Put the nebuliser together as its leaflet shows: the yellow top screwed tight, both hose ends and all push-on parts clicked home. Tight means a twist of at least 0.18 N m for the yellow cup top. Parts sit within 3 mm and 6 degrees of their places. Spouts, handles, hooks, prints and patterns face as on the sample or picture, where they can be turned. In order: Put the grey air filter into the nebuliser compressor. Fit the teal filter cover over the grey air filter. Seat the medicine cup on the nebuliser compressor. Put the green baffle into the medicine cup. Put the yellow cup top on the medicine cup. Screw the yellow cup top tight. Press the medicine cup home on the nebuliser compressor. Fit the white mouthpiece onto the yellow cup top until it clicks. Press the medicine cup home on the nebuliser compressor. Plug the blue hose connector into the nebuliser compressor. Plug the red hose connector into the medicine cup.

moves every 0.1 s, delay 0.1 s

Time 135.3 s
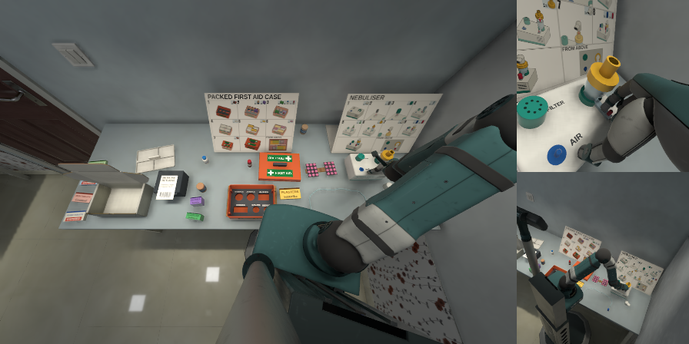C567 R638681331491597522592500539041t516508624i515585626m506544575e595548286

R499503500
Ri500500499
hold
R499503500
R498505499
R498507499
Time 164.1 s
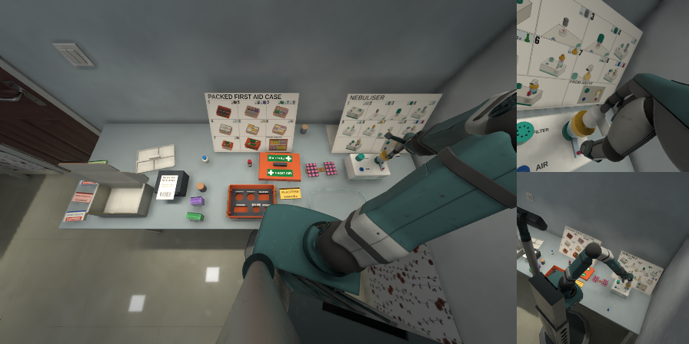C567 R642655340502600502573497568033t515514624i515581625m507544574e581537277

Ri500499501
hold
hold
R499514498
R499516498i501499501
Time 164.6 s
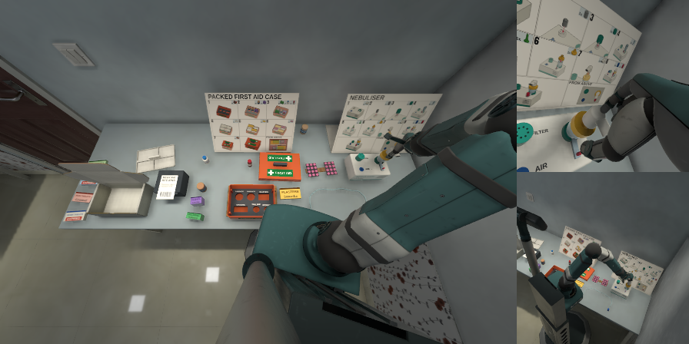C567 R642655340503600503573496568033t515514624i515580625m507544574e581537278

R499517498
Ri501498501
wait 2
R498517497
hold
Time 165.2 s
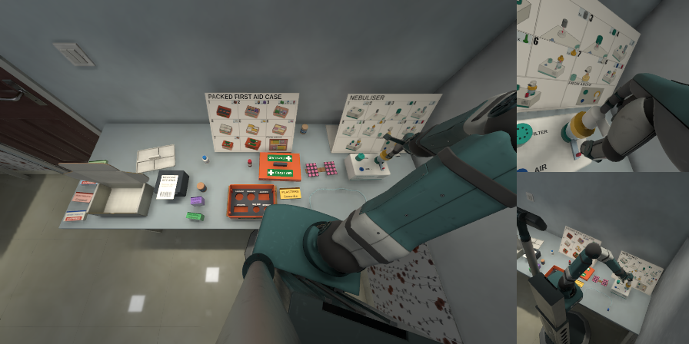C567 R642656340504600504573495568033t515514624i515580625m507544574e582537278

R497517496
Ri501497501
R497517496
R497518495i501495501
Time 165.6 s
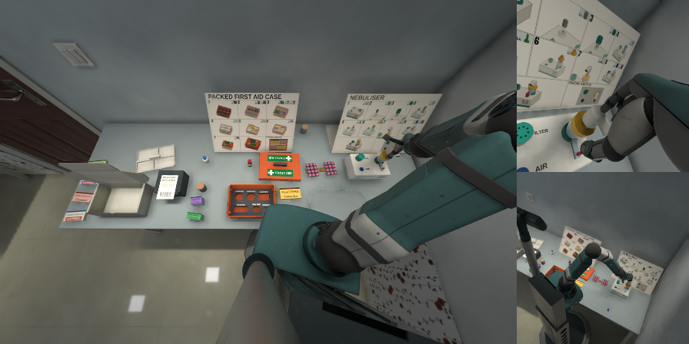C567 R642656340504600504573494568034t515514624i515582625m507544574e582537278

hold
Ri502493501
Ri502493500
Ri502493500
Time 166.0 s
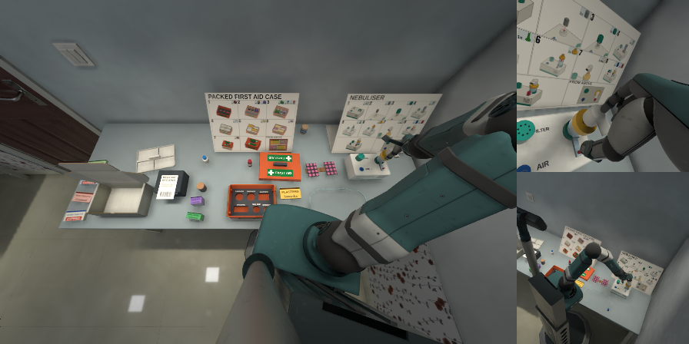C567 R641656339504600504573494568034t515514624i515582626m507544574e581536278

R499515498
R499510498i501493500
R499505499i501493501
R500498500
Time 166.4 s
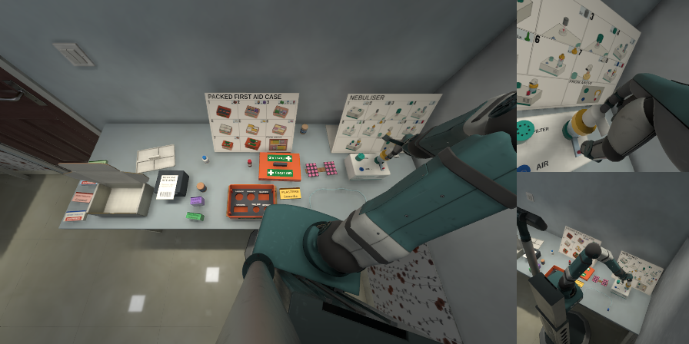C567 R641656339503600503573495568033t515514624i515581625m507544574e581536277

R500492500i501493500
R500488500
R500487500i499503499
R500493500i499505499
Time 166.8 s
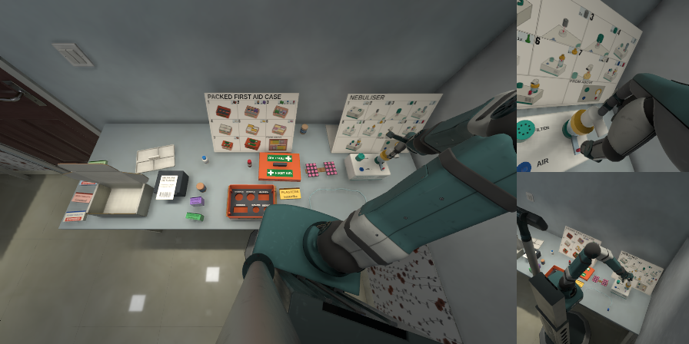C567 R641653339500600500573500568030t515514624i516574626m507544574e579535275

Ri499505500
hold
R500500500
Rt500506500i500494500
R501500498502502500500t500502500i500498500
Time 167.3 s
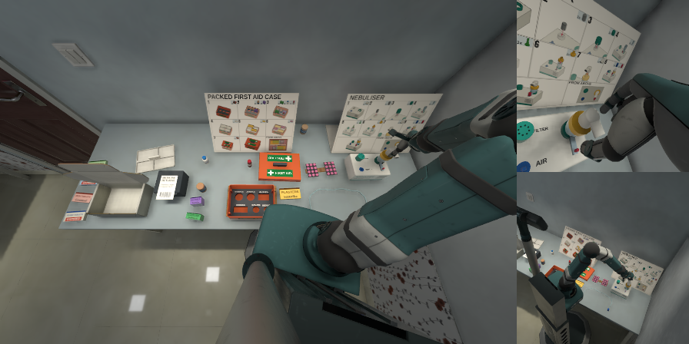C567 R641651339500600500573500568032t515514624i515580626m507544574e578535275

R502500495503505501500t500506499i500494499m500500499
R504500491505509502500t500504500i500494500m499500500
R505500489507512503500i500495500
R505500487507514504500t500503500i500496500
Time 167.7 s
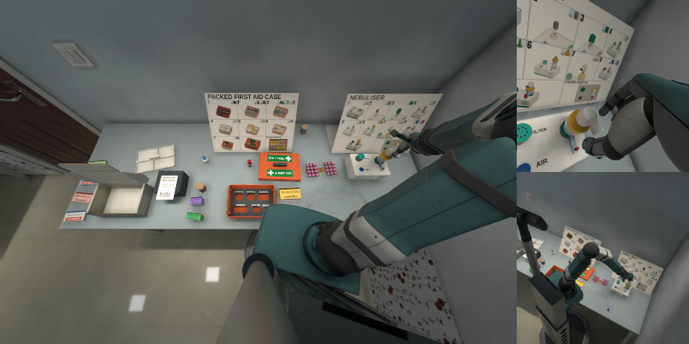C567 R642651337498600505578498562023t515520624i515573625m506544574e578534273

R506501486508514504500t500503500i500496500
R506502485508514503500t500503500
R506504485509515503500t500503500
R506506485509515504500t499500500
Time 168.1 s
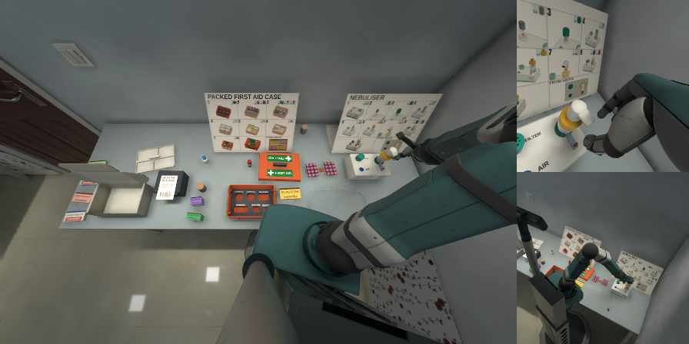C567 R644651332495598517589497545018t515523624i515569625m506544574e578533271

R506507485509515504500t500505499i501493498m500500499
R506509485509514503500t500501500i500498499m501500500
R505511485509514503500t500505499i500495499m500500499
R505511486509513503500t501508499i501493499m500500497
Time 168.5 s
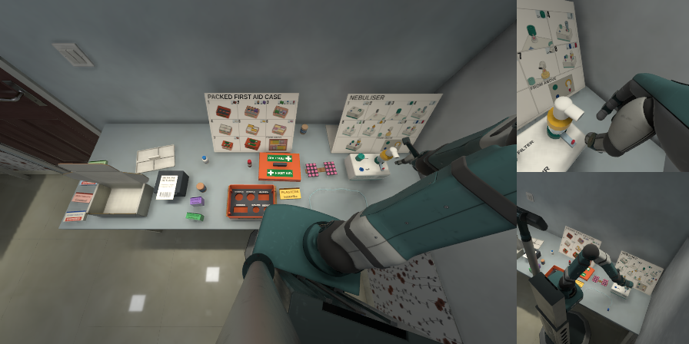C567 R646654326495595532597497523012t515526624i516564624m506544573e580534270

R505510488508512503500t501509498i501491498
R504508490506509502500t500497501i499506501m500500502
R503505493504506501500m500500502
R501503496m500500502
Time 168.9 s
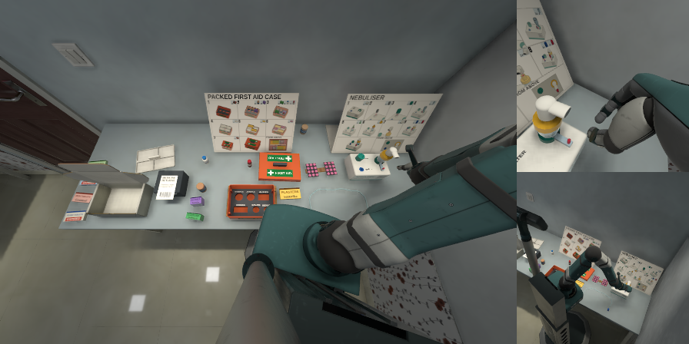C567 R648658321498590544600499505004t516533623i516559624m506543571e584536270

R500501498m500500501
hold
hold
R500509504501500500500t500502500i500497500
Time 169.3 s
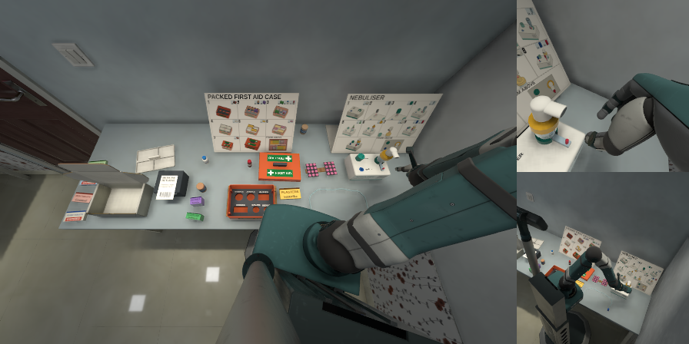C567 R648659321499589545600500503013t515527624i515567625m506544574e585536270

R500519508t500504500i500498500
R499529514502499500500t500502500i500498500
R498535517503499500500t500503499i500498499
R498535517502499500500t500499500i500501500
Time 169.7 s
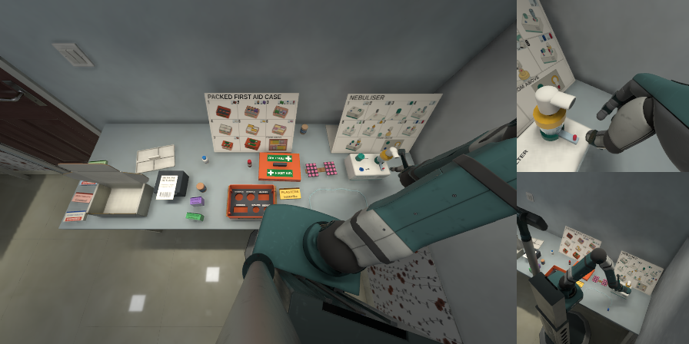C567 R648668325498588547600500504010t516530624i515565625m506544574e590541275

R499531515501498500500t500503499i500497499
R499522512501498500500t500507499i501493499m500500497
R499515509t500510498i501490498
Rm500500497
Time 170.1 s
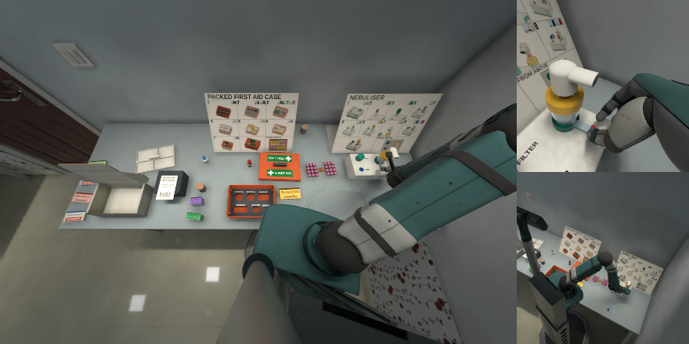C567 R647680331497587549600500506002t516534623i516560624m506544572e599551284

R500502501t500493502i499506502m500500502
Rt499490502i498509502
hold
Rt500504501i500497501m500500501
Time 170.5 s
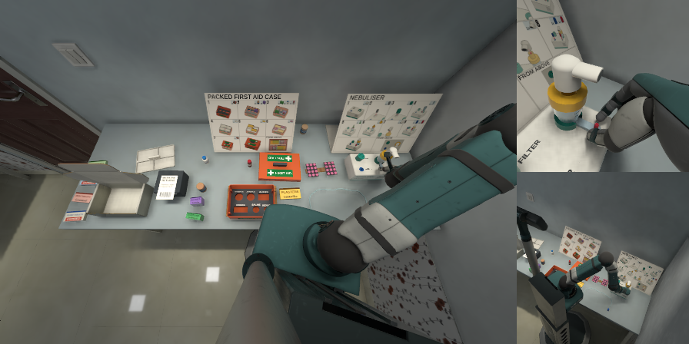C567 R647681332497587549600500506008t515530624i515564625m506544573e600552286

R500501500t500506500i500496500m500500501
R500501501t500507500i501494500
R500501501500499500500t500506500i501494500
Rt500505500i501495500
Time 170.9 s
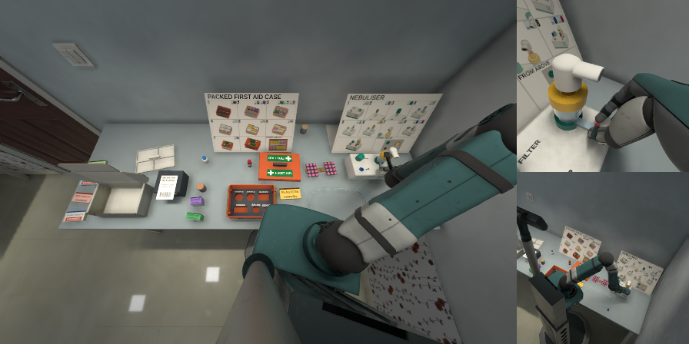C567 R647681332497587549600500507001t515536625i516559626m506544574e600553286

Rt500505500i501494500
R500500500500500500500t500502499i500497499
R500500500t501510496i502489496m500500498
Rt502519492i503482492m500500497
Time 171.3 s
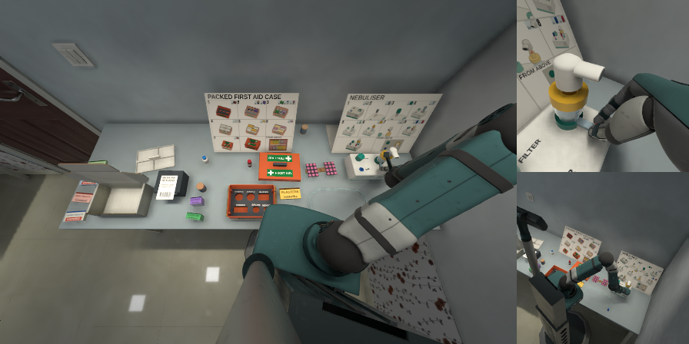C567 R647681332497587549600500507000t515538625i516556626m506544574e600553286

R499500500t503524490i504477489m500500497
Rm500500497
R498499499m500500497
Rm500500497
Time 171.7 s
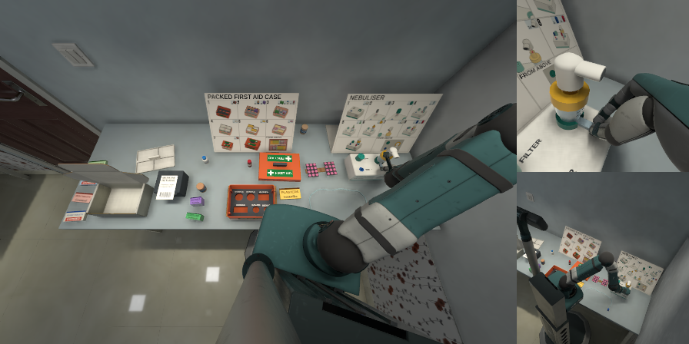C567 R647681332497587549600500507000t515540624i517555625m506544570e600553286

R498499499m500500497
hold
Ri504477489m500500497
hold
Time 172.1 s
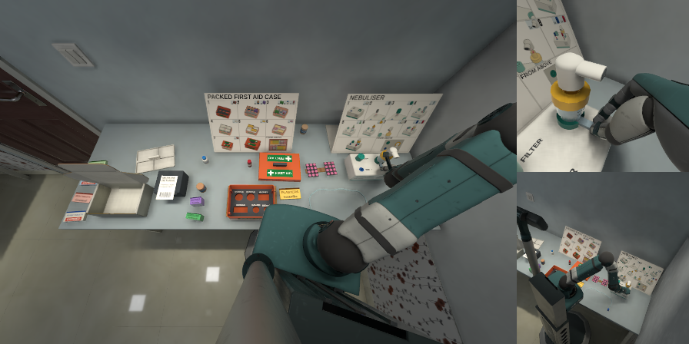C567 R647681332497587549600500507000t515541624i517555626m506544567e600553286

Rt503519492i503479491m500500497
R499499497t503516493i503482492m500501498
Rt503514495i502484494m500501498
Rt503512496i502485494
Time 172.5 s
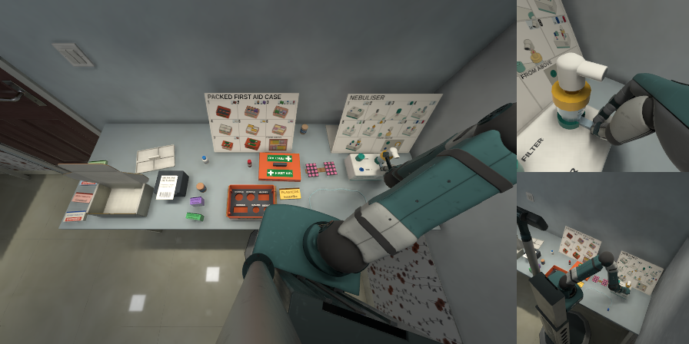C567 R647681332497587549600500507000t514541624i516555626m506545564e600553286

Rt503511496i502487495
hold
R498500498t503510496i502488495
Rt503510497
R497499497t503509497
Ri502488496
hold
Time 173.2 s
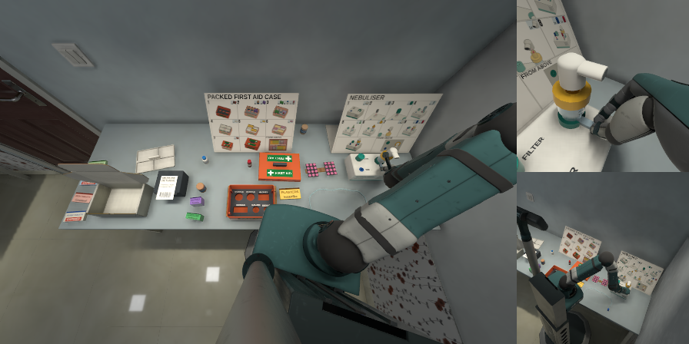C567 R646681332497587549600500507000t515541624i516556626m506545563e600553286

Rt502507498
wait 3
R499499499
R499498499
hold
R498498498
hold
hold
